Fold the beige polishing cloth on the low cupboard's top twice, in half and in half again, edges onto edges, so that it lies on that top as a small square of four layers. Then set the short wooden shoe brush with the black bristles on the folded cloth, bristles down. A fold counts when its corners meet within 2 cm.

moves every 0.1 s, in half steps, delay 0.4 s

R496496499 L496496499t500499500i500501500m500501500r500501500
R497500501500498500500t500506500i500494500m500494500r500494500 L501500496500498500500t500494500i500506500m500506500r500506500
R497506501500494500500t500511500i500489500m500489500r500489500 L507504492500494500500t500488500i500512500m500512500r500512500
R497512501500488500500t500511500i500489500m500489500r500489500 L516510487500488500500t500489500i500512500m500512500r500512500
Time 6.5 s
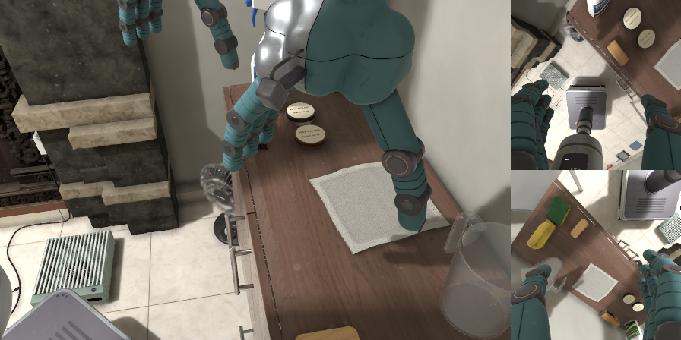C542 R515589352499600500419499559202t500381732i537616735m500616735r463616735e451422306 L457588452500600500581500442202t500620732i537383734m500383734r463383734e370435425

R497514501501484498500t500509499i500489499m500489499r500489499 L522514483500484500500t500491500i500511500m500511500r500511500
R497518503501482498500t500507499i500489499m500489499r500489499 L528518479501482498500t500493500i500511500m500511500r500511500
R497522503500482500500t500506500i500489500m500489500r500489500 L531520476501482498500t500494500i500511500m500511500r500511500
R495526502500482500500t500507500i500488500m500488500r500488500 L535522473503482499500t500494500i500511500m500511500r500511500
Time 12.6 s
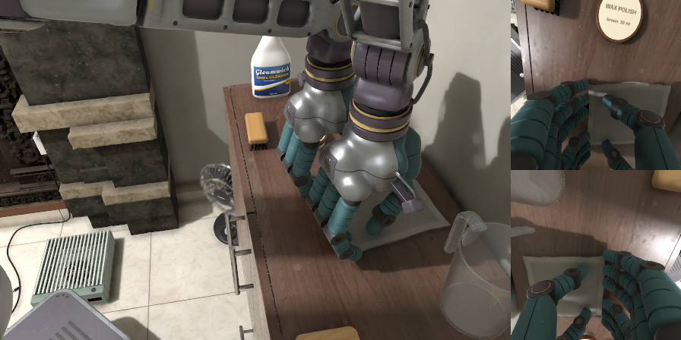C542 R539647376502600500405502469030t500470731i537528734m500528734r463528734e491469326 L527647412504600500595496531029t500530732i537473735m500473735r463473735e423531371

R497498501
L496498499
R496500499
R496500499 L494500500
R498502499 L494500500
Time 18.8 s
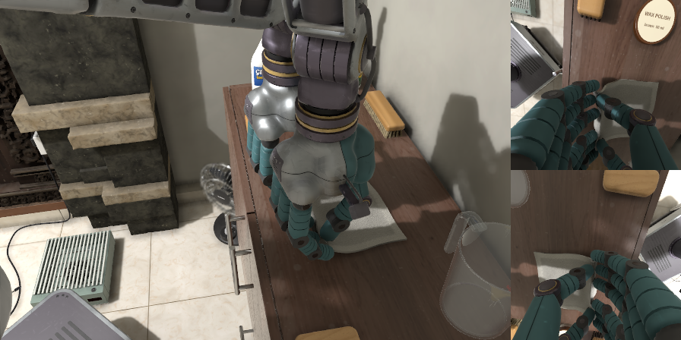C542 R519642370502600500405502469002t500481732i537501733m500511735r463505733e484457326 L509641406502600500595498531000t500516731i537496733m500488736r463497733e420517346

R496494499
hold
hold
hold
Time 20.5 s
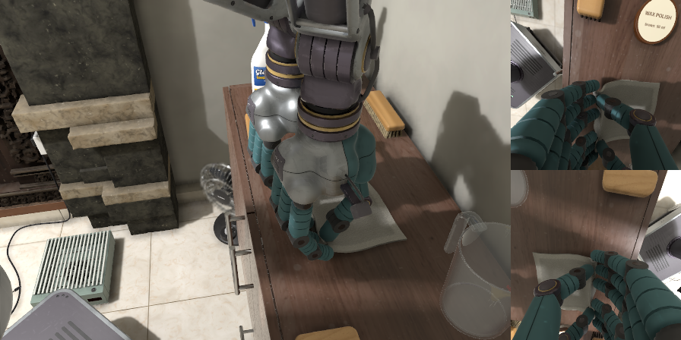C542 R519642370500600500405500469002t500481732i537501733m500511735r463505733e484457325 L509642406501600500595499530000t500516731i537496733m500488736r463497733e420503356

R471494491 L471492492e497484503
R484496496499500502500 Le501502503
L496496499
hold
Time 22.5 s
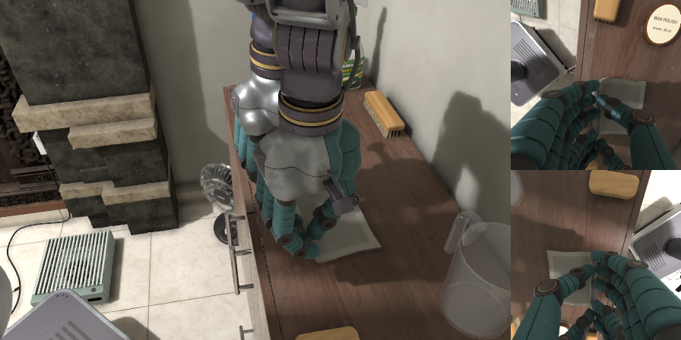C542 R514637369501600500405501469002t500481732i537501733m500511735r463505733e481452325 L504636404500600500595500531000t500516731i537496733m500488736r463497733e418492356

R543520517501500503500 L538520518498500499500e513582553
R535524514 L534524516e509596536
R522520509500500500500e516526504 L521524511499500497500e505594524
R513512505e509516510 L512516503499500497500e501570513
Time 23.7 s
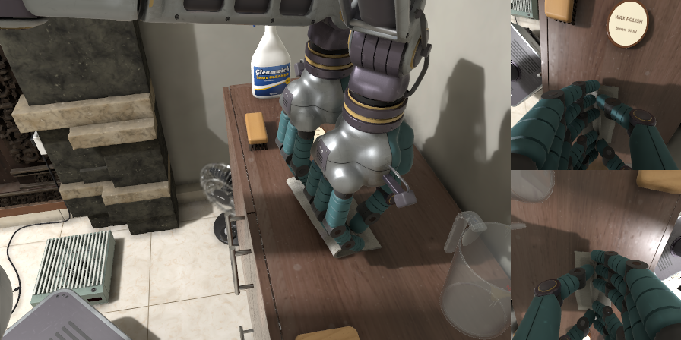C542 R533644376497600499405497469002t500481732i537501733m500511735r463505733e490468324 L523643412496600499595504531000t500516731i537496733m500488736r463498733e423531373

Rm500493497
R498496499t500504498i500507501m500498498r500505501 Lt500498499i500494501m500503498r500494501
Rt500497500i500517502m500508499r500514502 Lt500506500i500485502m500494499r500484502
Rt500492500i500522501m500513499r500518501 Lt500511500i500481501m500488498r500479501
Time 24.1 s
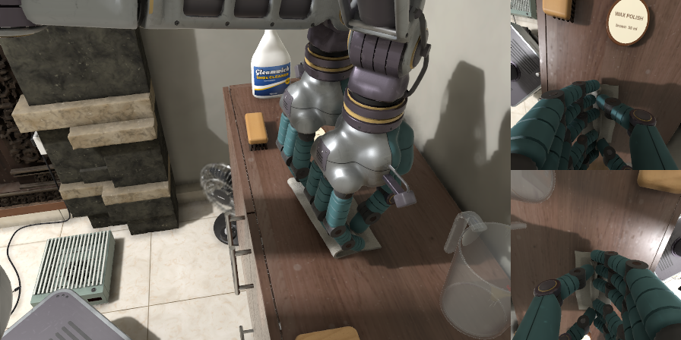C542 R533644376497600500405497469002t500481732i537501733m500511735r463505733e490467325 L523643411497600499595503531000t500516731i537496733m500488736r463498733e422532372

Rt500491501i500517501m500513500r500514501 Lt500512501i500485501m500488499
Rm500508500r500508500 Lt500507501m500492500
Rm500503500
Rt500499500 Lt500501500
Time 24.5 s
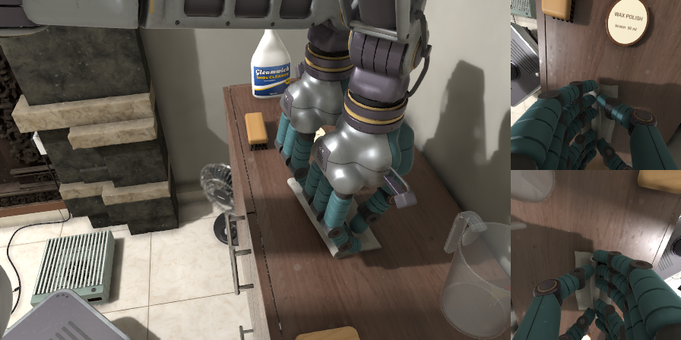C542 R534644376497600500405497469007t500480731i537512734m500515734r463514734e490468325 L523643411497600499595503531005t500518731i537487734m500485735r463488734e422532372

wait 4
R498494499 L496492500
R506484502501500498500 L501484503501500496500
R509474504501502496500 L506474502500502494500
R506466502501502496500 L502466501500502494500
R496466500500500496500 L494464500502500494500
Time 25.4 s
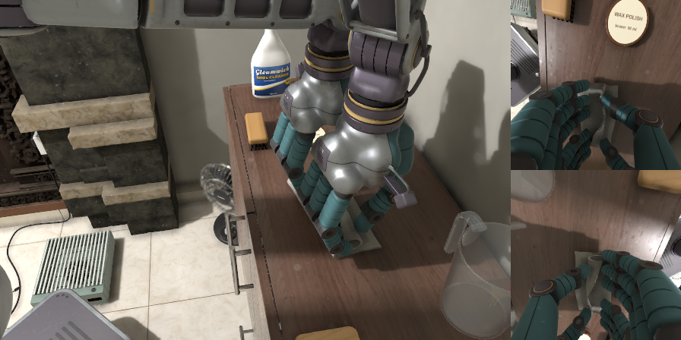C542 R534644376497600500405497469024t500473732i537525734m500525734r463524734e490468325 L523643411497600499595503531024t500527732i537475735m500475734r463476734e422532372

R490466498 L488466497
R486472497501500498500 L486470498501502498500
R490482498501500498500 L483478510502508501500
R492492503 L481484525502516501500
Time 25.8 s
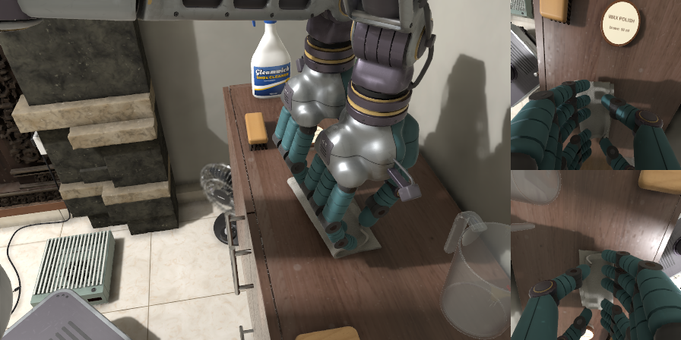C542 R535640376499600500405499470024t500473732i537525734m500525734r463525734e489465324 L525639412501600499595500530024t500527732i537475735m500475734r463476734e423529369

R493494506 L477484540501524503500e500504522
R493494506 L472482549499530502500
R491492505 L468482552499532502500
R491492507 L469482550500532500500
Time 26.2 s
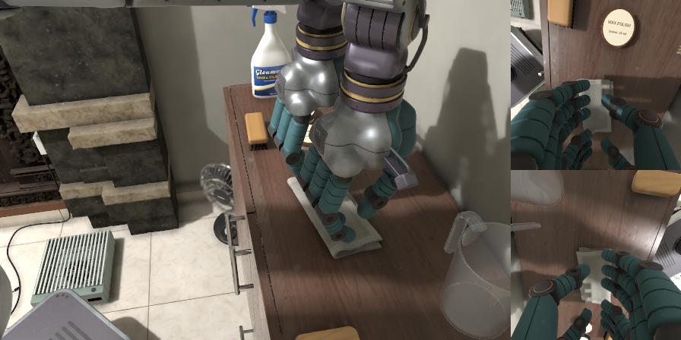C542 R534635376501600501405502469024t500473732i537525734m500525734r463525734e486459323 L523634413503600500596497528024t500527732i537475735m500475734r463476734e422524361

R492494510 L470486542502534501500
R494496510 L473490534502534501500
R496496511 L475494529501532503500e500508517
R495498513 L477496525501532503500
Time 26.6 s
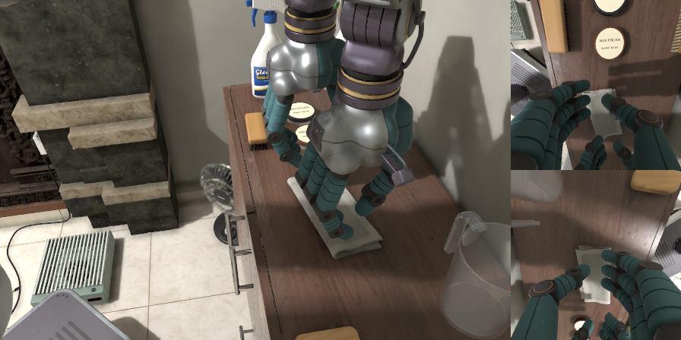C542 R533635377501600500405501470024t500473732i537525734m500525734r463525734e486459324 L518631422503600499600497507024t500527732i537475735m500475734r463476734e423521363

R495498513499500502500 L478498523501532503500
R497498514 L478496523502532501500
R498498516 L476496523502532501500
R496500516499500502500 L476496523500532500500
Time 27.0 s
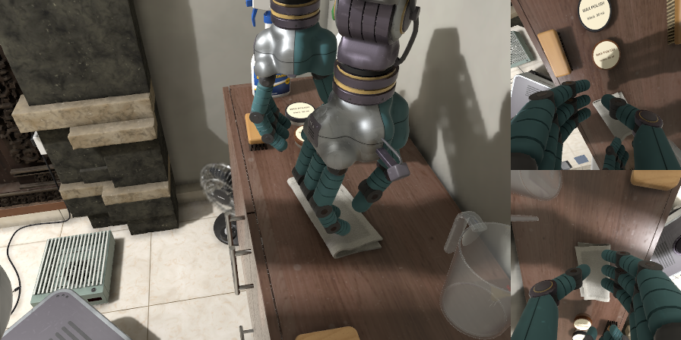C542 R532634380501600500405501469024t500473732i537525734m500525734r463525734e486459325 L513629431503600499598497481024t500527732i537475735m500475734r463476734e423518365

R496500516 L478498523500534500500e503506520
R498500516 L477498525501532503500e501510520
R496500516502500501500 L477498525501532503500e502510522
R496498516501500503500 L477496525500532500500
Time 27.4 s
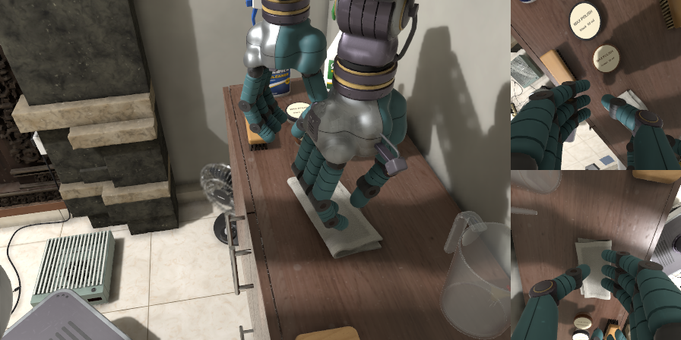C542 R532635383500600500405500469024t500473732i537525734m500525734r463525734e486461327 L508630436502600499590498457024t500527732i537475735m500475734r463476734e423517366

R497500514 L476498523500532500500
R498500514 L476500523502532501500
R497498512500500500500 L478498523501534503500
R496498509 L478496523501534503500
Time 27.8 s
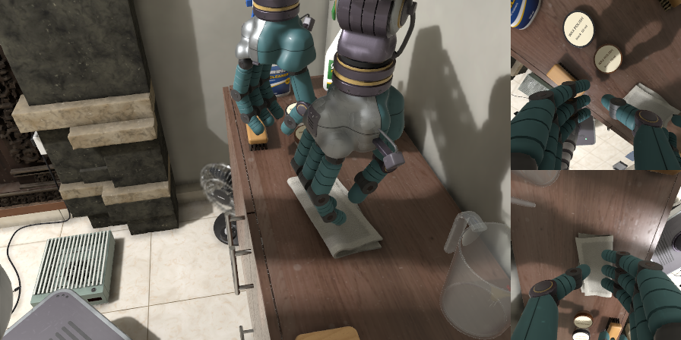C542 R531636387499600500405499469024t500473732i537525734m500525734r463525734e487463329 L504630441501600499576498435024t500527732i537475735m500475734r463476734e423516368

R496498509 L478498523499532502500e500510522
R498498510500500500500 L478498523500532500500
R499498508 L475498524500532500500
R497498507 L478496523502532501500
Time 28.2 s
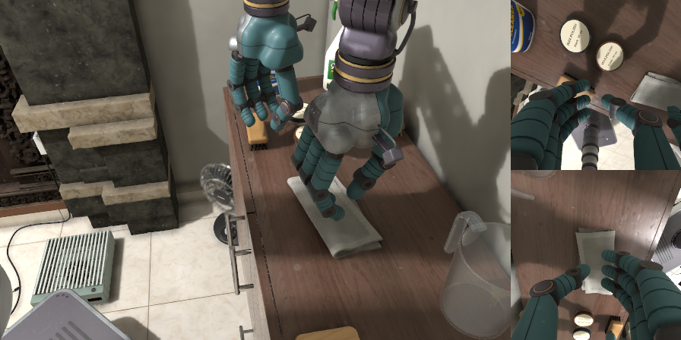C542 R531636390497600500405497469024t500473732i537525734m500525734r463525734e488464331 L500631447501600499557499418024t500527732i537475735m500475734r463476734e423514370

R497496507502500501500 L478498521501532503500
R498496506 L479498520501528503500
R499498504500500500500 L482498517500522500500
R497498503 L487496512500514500500e499508513
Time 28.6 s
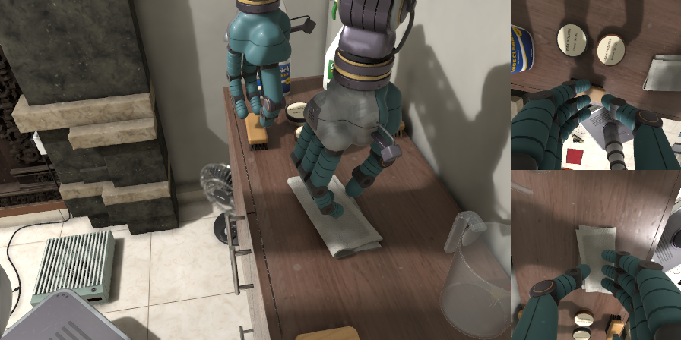C542 R531637392497600499405497470024t500473732i537525734m500525734r463525734e489466333 L495631452500600499535499406024t500527732i537475735m500475734r463476734e423514372

L491496505500506500500e501516509
L496496500e501514509
L498494499502500501500
hold
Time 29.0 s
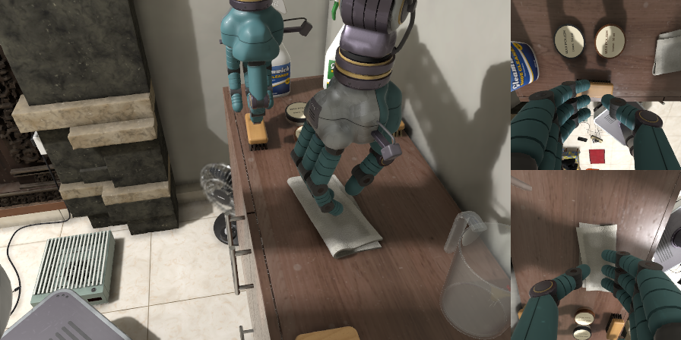C542 R531637393496600500405496470024t500473732i537525734m500525734r463525734e489467333 L492632457500600499514499401024t500527732i537475735m500475734r463476734e423512375

R497500501
R496512499
R494526498
R494530498
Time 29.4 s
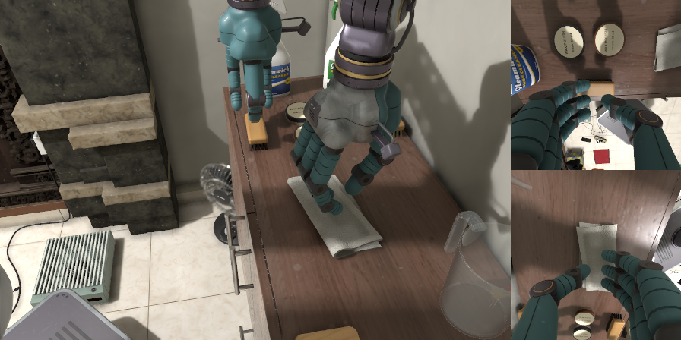C542 R531637393496600500405496470024t500473732i537525734m500525734r463525734e489467333 L491631457499600499510499401024t500527732i537475735m500475734r463476734e423513375

R496526499
R496518499
R496514499
R496512499
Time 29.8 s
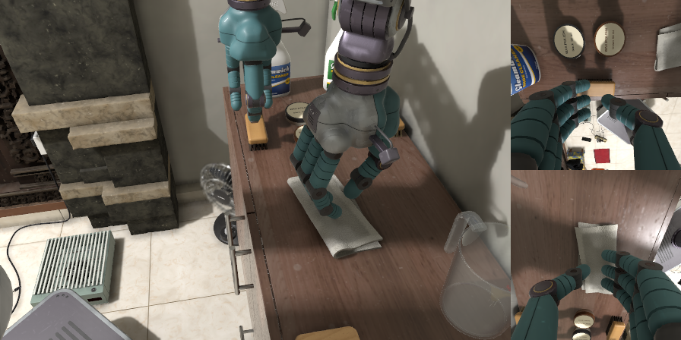C542 R531640393496600499405496470024t500473732i537525734m500525734r463525734e490469334 L491632457499600499510500401024t500527732i537475735m500475734r463476734e423513374

R498510499
R498504499
Rm500499500
R496500499
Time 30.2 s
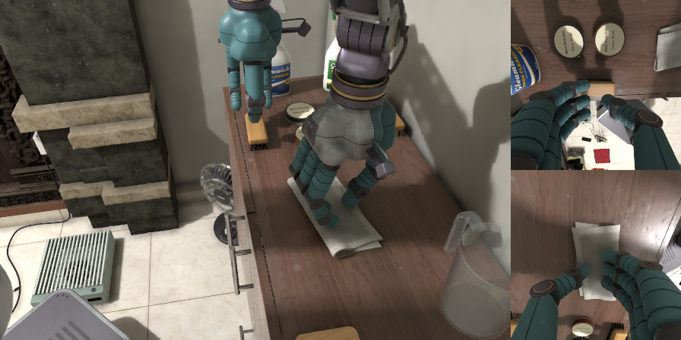C542 R531646393496600499405496470024t500473732i537525734m500525734r463525734e491473335 L491632457499600499510500401024t500527732i537475735m500475734r463476734e423513374

hold
R494500498500502500500
R486498497500512500500
R478498495500524500500
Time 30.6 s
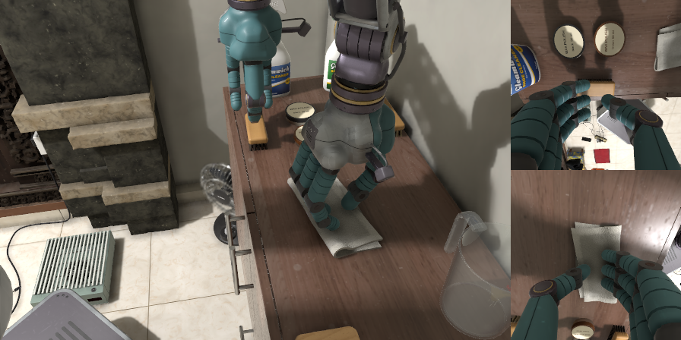C542 R531648393496600500405496470024t500473732i537525734m500525734r463525734e492474336 L491631457499600499511500401024t500527732i537475735m500475734r463476734e423513374

R472498495500530500500
R469498492499534502500r500500501
R469498492499536502500m500501501
R469500492499536502500
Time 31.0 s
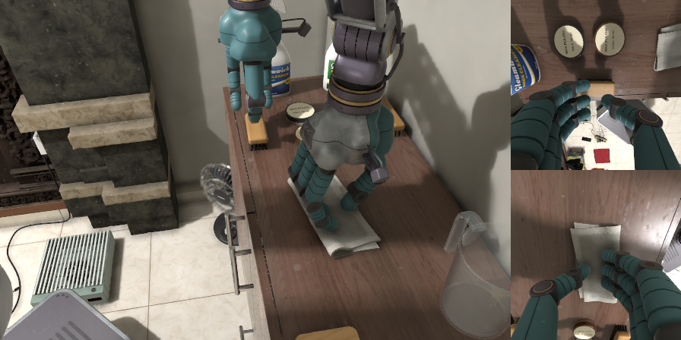C542 R530648393497600500403497476023t500473732i537524734m500524734r463524734e491473336 L491632457499600499511500401024t500527732i537475735m500475734r463476734e423513374

R468498494499534502500
R470498494499534502500i500501501r500501500
R473500493499536502500
R474498494499534502500
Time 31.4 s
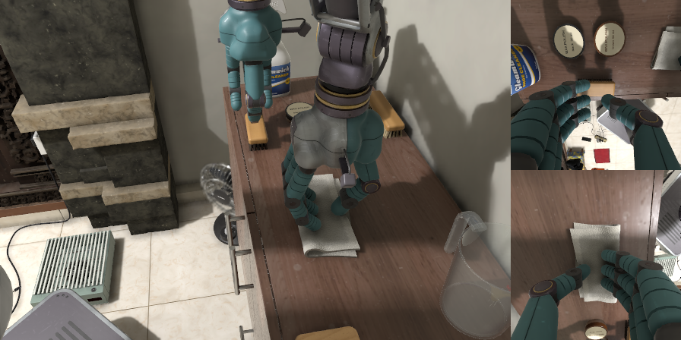C542 R525648392497600501400497498023t500473732i537524734m500524734r463524735e489469338 L491632457499600499511500401024t500527732i537475735m500475734r463476734e423513375

R477498493499534502500m500501500
R483500495499536502500
R484498498499536502500
R484498496499534502500
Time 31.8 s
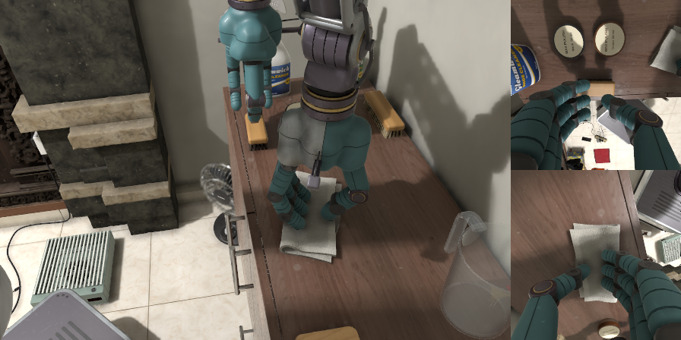C542 R519648391497600502404497527024t500473732i537524735m500524735r463524735e486465341 L491632457499600499511500401024t500527732i537475735m500475734r463476734e423513375

R482498497500534500500t500499501i500501500m500501500
R484500496500534500500
R484498498499536502500
R484500496499536502500
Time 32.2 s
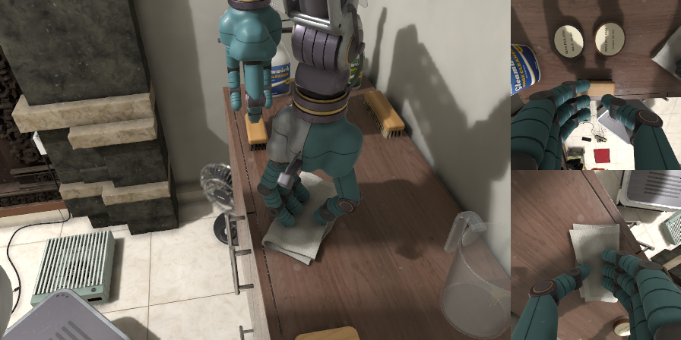C542 R516648390497600503414496551024t500473732i537524735m500525735r463525735e484462344 L491632457499600499511500401024t500527732i537475735m500475734r463476734e423513374

R484500496499534502500
R483500495499534502500
R483500495499536502500
R484500496500536500500t500499500
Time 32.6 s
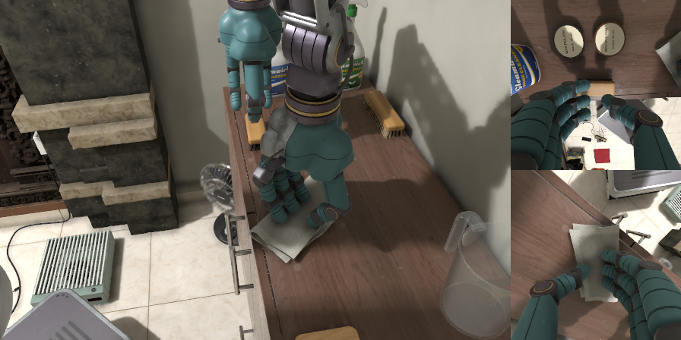C542 R514648389498600504428496570024t500472732i537524735m500525735r463525735e482460348 L491632457499600499511500401024t500527732i537475735m500475734r463476734e423513374

R484498496500534500500
R484500498499534502500
R484500498499536502500t500499500i500502500
R484500496499534502500m500499500
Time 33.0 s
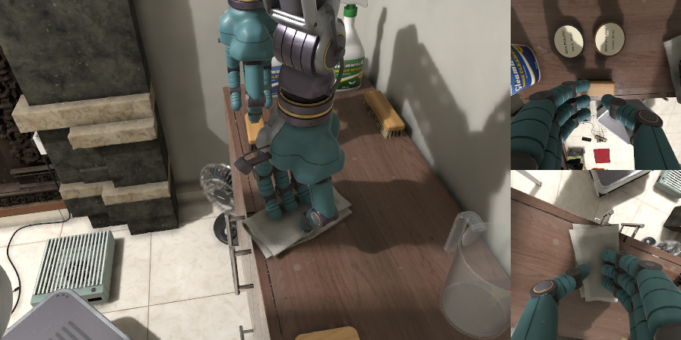C542 R512648389499600504452496588024t500473732i537524735m500525735r463525735e479458351 L491632457499600499511500401024t500527732i537475735m500475734r463476734e423513374

R484498496500530500500
R486500497500524500500
hold
R494498498499504502500i500500501
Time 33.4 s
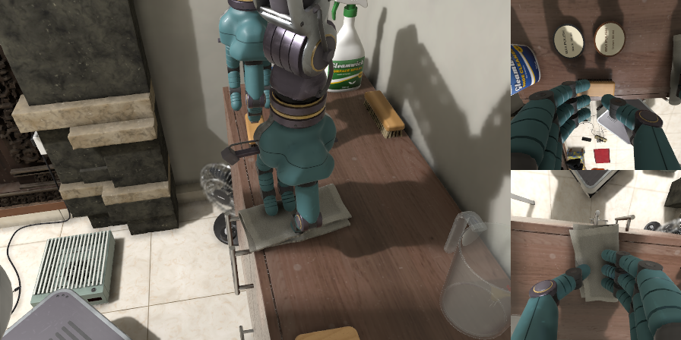C542 R510648389500600504473496596024t500473732i537525734m500525735r463525735e477457355 L491632457499600499510500401024t500527732i537475735m500475734r463476734e423513374

R496498499
hold
Rm500501500
Re510510496
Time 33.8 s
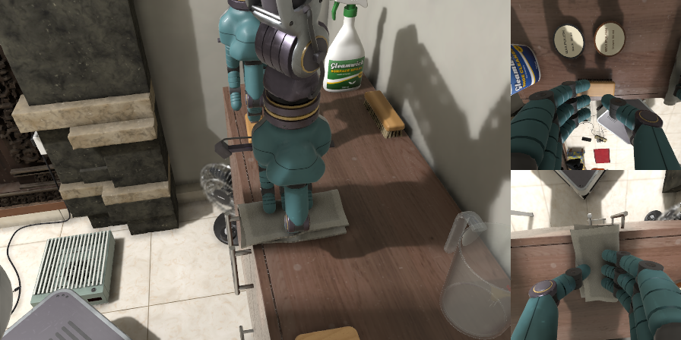C542 R508648388501600504490496599023t500473732i537526734m500524735r463525735e475456358 L491632457499600499510500401024t500527732i537475735m500475734r463476734e423513374

Re515512484
R496500500r500499500e520516478
Ri500500499r500499499e519514475
Re519514473
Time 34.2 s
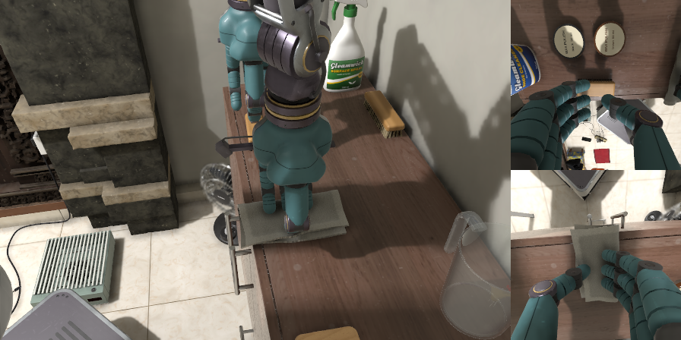C542 R508648388500600504490496599023t500473732i537525735m500525735r463525735e475456358 L491632457499600499511500401024t500527732i537475735m500475734r463476734e423513374

Ri500500499e520514471
Re523518470
Rt500499501e522516468
R494498500e523518464
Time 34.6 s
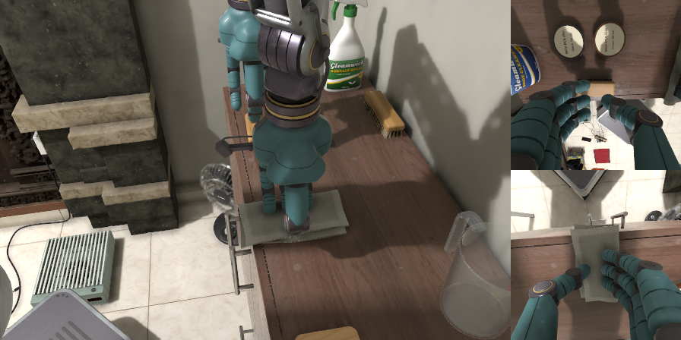C542 R508648388500600503490497599024t500473732i537525735m500525735r463524734e477457354 L491632457499600499510500401024t500527732i537475735m500475734r463476734e423513374

Ri500500501r500501501e524520462
Re524520462
Re525524460
Rm500499500e524522456
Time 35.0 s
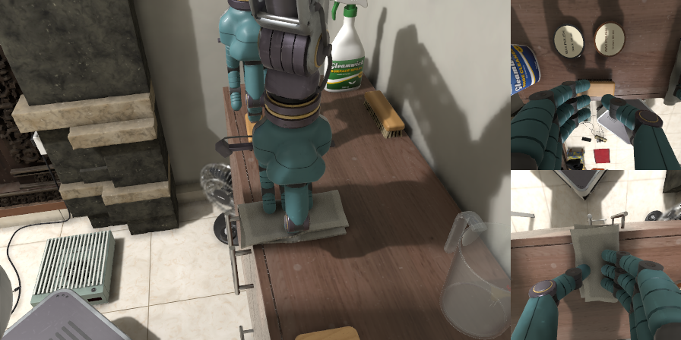C542 R508648388500600503490497600024t500473732i537525734m500525735r463524734e480458349 L491632457499600499510500401024t500527732i537475735m500475734r463476734e423513375

Re524526456
R496500500e525528454
R496494500500498500500t500494500i500504500m500504500r500504500e521524459 Lt500505500i500496500m500496500r500495500
R492480499498490499500t500487500i500511500m500512500r500511500 Lt500510500i500490500m500490500r500490500
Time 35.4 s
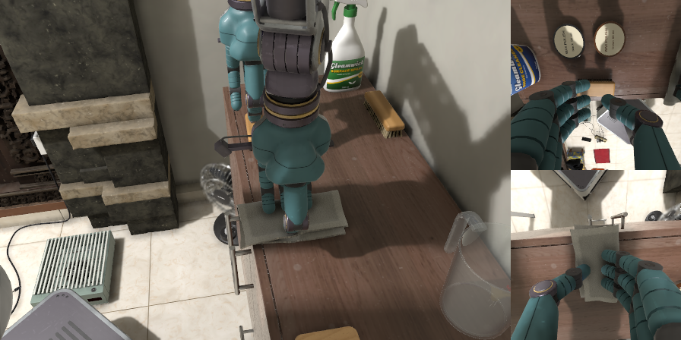C542 R508648388500600503490497600024t500473732i537525735m500525735r463525735e483460342 L491632457499600499510499401024t500527732i537475735m500475734r463476734e423513375

R486468498497482497500t500480500i500518500m500517500r500516500 Lt500515500i500485500m500485500r500485500
R477462497496476494500t500479500i500517500m500517500r500516500 Lt500517500i500483500m500483500r500483500
R468466498494472493500t500490500i500510500m500510500 Lt500518500i500482500m500482500r500482500
R468476498495468491500t500497500 Lt500519500i500482500m500482500r500482500
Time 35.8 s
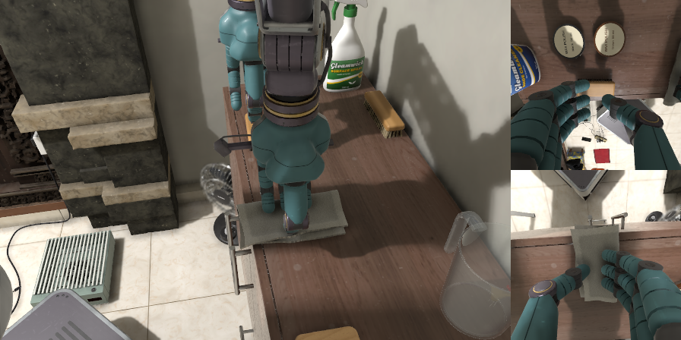C542 R508647388501600503490498599025t500472732i537525735m500525734r463525735e487463334 L491632457499600499511500401026t500528732i537474735m500474734r463475734e423513375

R471488497496468490500t500502500 Lt500519500i500482500m500482500r500482500
R469492496496470490500 Lt500519500i500482500m500482500r500482500
R465492495494470489500 Lt500519500i500482500m500482500r500482500
R464492494494468489500e485490531 Lt500518500i500483500m500483500r500483500
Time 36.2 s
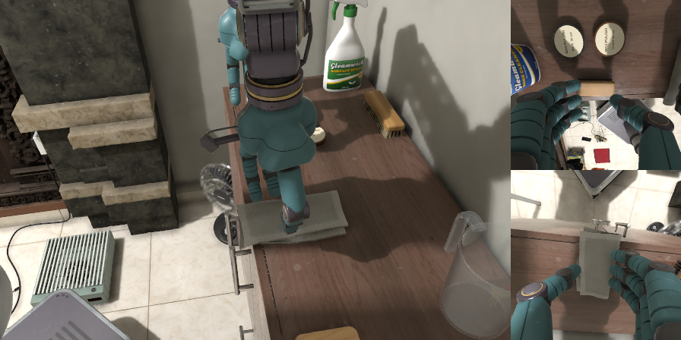C542 R503640388505600500470501595065t500451732i537544735m500544735r463544735e483456334 L491631457499600499511499401069t500549732i537452735m500452735r463452734e423513375

R464492494494468489500e488494523
R464492492496468490500
R464494494496470488500
R464494494496470488500
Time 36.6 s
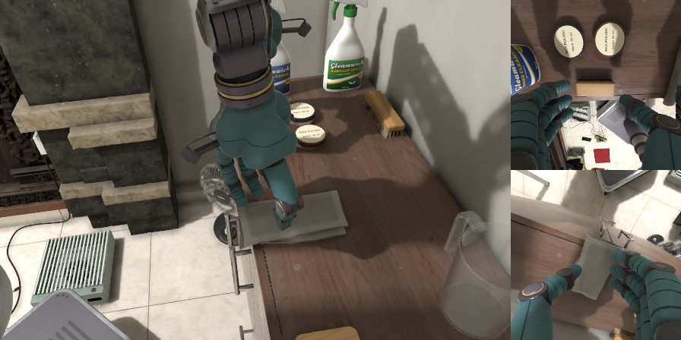C542 R497639387513599499448507585064t500453732i537545735m500544735r463545735e478451341 L491632457499600499511500401114t500572732i537430735m500430735r463430735e423513375

R464496494496468490500
R466498493496468490500
R468500494496470490500
R470504494494470487500
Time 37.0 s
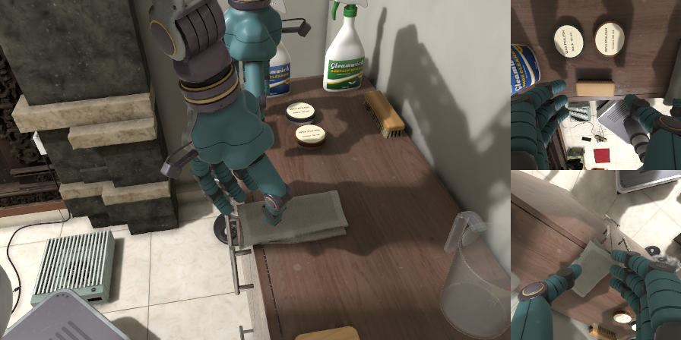C542 R492638386521598500432514572064t500453732i537545735m500545735r463545735e475449344 L491632457499600499511500401130t500581732i537422735m500422735r463422735e423513375

R471506497493472484500
R471508497490474483500
R472510495488474482500e518546542
R474510496489474480500e528562531 L497496501
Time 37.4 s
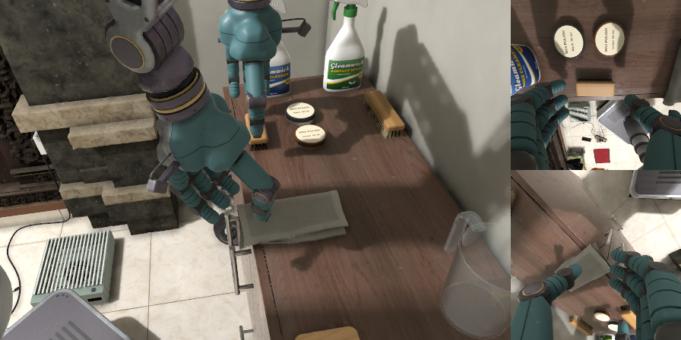C542 R485638385530595504417524551064t500453732i537545735m500545735r463545735e476450345 L491632457499600499511500401131t500581732i537422735m500422735r463422735e423513375

R476512495490474481500e532572528
R478516495490476481500e529576535
R482516497491474479500e523578544
R482516497491474479500e517578548
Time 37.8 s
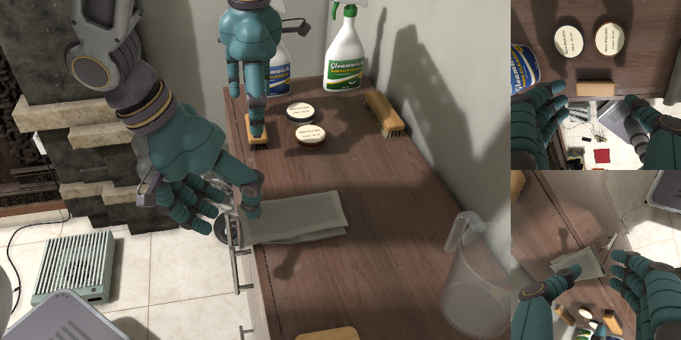C542 R480640384541591504413538531064t500453732i537545735m500545735r463545735e478457353 L491632457499600499510500401131t500581732i537422735m500422735r463422735e423513375

R484522496490476481500e508580555
R488538497488478482500e502594564
R493546497488480482500e506602554
R496540499490484487500e502584538
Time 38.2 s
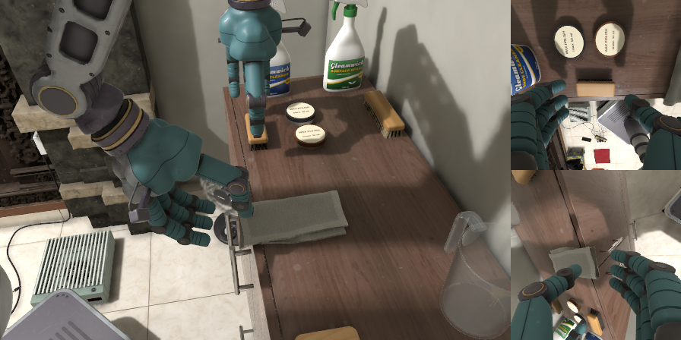C542 R476644384553584507415552510064t500453732i537545735m500545735r463545735e484472360 L491632458499600500511500401131t500581732i537422735m500422735r463422734e423513375

R499528497493490491500
hold
R496500499
R496496499499500502500
